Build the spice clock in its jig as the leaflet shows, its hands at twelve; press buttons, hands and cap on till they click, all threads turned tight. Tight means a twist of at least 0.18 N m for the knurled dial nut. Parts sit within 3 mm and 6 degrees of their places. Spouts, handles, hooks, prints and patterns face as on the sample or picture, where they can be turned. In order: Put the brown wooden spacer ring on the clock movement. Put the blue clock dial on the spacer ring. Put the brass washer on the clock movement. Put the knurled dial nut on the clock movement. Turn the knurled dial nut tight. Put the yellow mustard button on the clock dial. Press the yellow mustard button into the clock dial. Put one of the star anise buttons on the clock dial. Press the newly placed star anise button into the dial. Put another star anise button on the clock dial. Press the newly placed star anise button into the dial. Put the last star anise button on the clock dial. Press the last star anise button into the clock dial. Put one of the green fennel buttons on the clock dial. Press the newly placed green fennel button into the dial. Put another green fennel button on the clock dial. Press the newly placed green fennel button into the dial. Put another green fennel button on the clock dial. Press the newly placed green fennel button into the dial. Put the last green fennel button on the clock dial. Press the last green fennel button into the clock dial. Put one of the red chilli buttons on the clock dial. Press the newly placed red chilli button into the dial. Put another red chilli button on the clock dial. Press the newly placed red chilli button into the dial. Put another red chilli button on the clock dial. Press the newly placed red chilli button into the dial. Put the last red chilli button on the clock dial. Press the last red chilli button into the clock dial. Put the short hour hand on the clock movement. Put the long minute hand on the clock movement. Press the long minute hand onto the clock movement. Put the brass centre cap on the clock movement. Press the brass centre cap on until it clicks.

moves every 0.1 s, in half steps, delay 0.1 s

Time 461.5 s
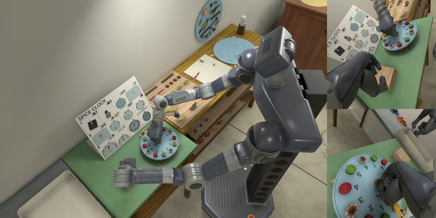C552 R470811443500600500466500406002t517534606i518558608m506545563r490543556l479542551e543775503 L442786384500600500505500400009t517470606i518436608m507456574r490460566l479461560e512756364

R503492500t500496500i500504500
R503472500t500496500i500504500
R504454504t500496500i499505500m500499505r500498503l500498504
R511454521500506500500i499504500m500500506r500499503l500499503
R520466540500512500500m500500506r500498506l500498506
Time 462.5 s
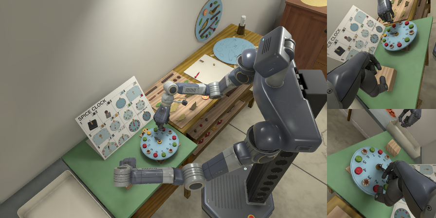C552 R479802464499600500446499416012t517528606i517566607m506544573r490541564l478539558e556781508 L442785384500600500505500400009t517470606i518436608m507456574r490460566l479461560e512756363

R542510588501536499500l501500501e570526489
R542510588501536499500r500499501e564524478
R542510588500536500500e557522471
R542510588500536500500
R542510588501536499500
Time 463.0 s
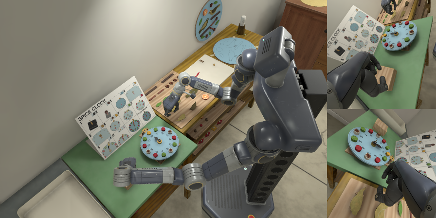C552 R491805489499600499420499440012t517528607i517566607m506543574r490540566l479539559e576789503 L442785384500600500505500400009t517470606i518436608m507456574r490460566l479461560e512756364

R542510588501536499500
R542510588501536499500
R542508588501536499500
R543508586501536499500
R543508589500536500500
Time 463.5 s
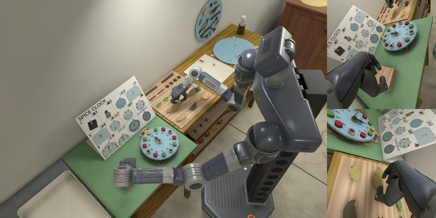C552 R502808513500600500404500471012t517528607i517566607m506543574r490540566l479539559e585792492 L442785384500600500505500400009t517470606i518436608m507456574r490460566l479461560e512756364

R542508588500536500500
R542510588501536499500
R542510588501536499500
R542508588501536501500
R542508588501536501500
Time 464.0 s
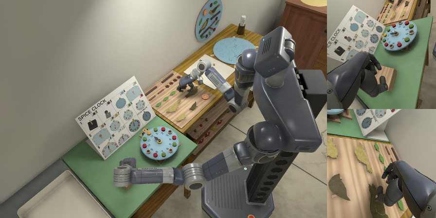C552 R514810538500600500400500505012t517528607i517566607m506543574r490540566l479539559e587793489 L442785384500600500505500400009t517470606i518436608m507456574r490460566l479461560e512756364

R543508586501536499500e506496520
R542508588501536499500
R542508588500536500500
R543508586500534500500
R543508586503530500500
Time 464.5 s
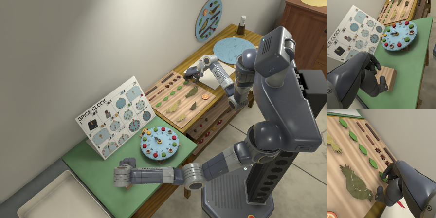C552 R525813562500600499408500539012t517528607i517566607m506543574r490540566l479539559e588792494 L442785384500600500505500400009t517470606i518436608m507456574r490460566l479461560e512756364

R542508585503526500500
R534506572500518500500
R526504554500512500500
R515502528
hold
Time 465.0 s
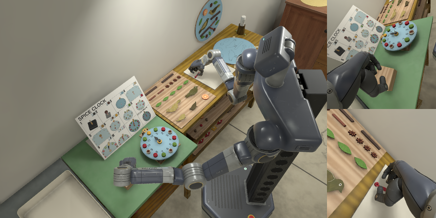C552 R534815581500600499417501555012t517528607i517566607m506543574r490540566l479539559e588789503 L442785384500600500505500400009t517470606i518436608m507456574r490460566l479461560e512756364

hold
hold
R501498499
hold
hold
R500498497
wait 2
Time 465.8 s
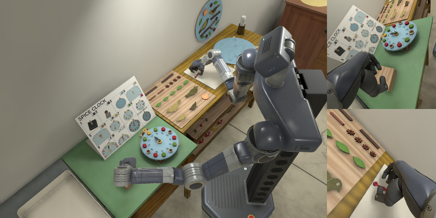C552 R534815581500600500417500555012t517528607i517566607m506543574r490540566l479539559e588789504 L442785384500600500505500400009t517470606i518436608m507456574r490460566l479461560e512756364

R501500499500502500500
hold
R501508499
R501526499501500501500
R500534500
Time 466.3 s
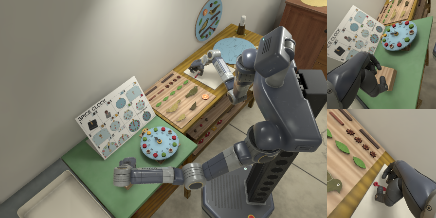C552 R534816581500600500417501556012t517528607i517566607m506543574r490540566l479539559e588789503 L442785384500600500505500400009t517470606i518436608m507456574r490460566l479461560e512756364

R503532500
R501524499
R501512499
R501504499
hold
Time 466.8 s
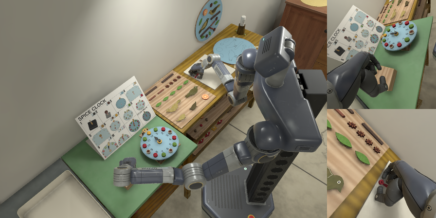C552 R534824581500600500417500556012t517528607i517566607m506543574r490540566l479539559e588790501 L442785384500600500505500400009t517470606i518436608m507456574r490460566l479461560e512756364

hold
Rt500505500i500497501
Ri501496501
Ri501495500
Rt501502500i501495500
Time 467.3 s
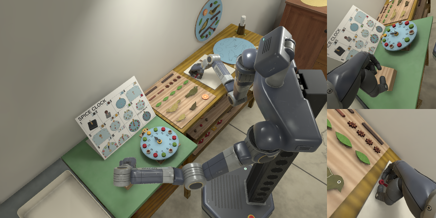C552 R534824581500600500417500556006t517532607i518563608m506543574r490540566l479539559e588790501 L442785384500600500505500400009t517470606i518436608m507456574r490460566l479461560e512756364

Ri500495500
Rt500502500i500495500
Rt500499499i500499499
Rt500502497i500497497m500500498r500501498l500500498
Rt501505496i501496496m500500497r500500497
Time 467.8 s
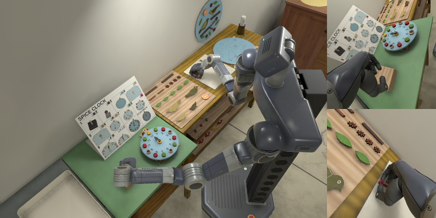C552 R534824581500600500417500556004t517532607i518559608m506543574r490540566l479539559e588790501 L442785384500600500505500400009t517470606i518436608m507456574r490460566l479461560e512756364

Ri501496498m500500497l501500497
R500494497t500505498i501495498m500500497r500500497
R495478485500496500500t500504499i501494498m500500497r500500497l501501498
R487462467500492500500m500500497r500500497l500500498
R473462437500488500500t500504498m500500497r500500497l500500498e503506479
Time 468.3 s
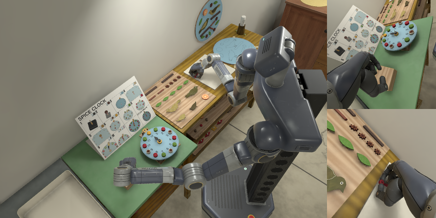C552 R533821579500600500416500554002t518534606i519558607m506544569r491540561l479540555e588790500 L442785384500600500505500400009t517470606i518436608m507456574r490460566l479461560e512756364

R463474414500482500500e503510465
R458482404500476500500i501494497m500500497r499501497l500501498e500510459
R455486401500472500500
R457488403499470501500
R457490403497470500500m500501498r500501499l500501498
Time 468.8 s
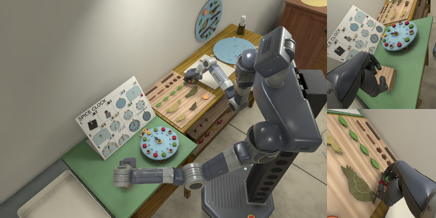C552 R521815555500600501407500536002t517534606i518558608m506544565r490541558l479541553e588792491 L442785384500600500505500400009t517470606i518436608m507456574r490460566l479461560e512756364

R457490403499470499500
R457488403500470500500
R458488401499470501500r500501499
R458488404499472501500
R458488404500472500500
